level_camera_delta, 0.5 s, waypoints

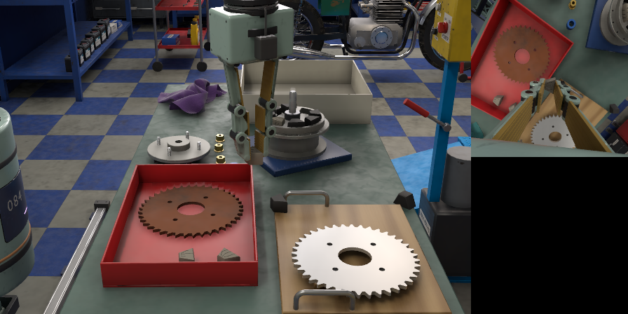R 26 416 991, 1 100 2, 90 -2 43, 22. Camera 561, 0 41 91, 100 1 0

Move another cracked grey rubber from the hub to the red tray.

R458539396498515502492
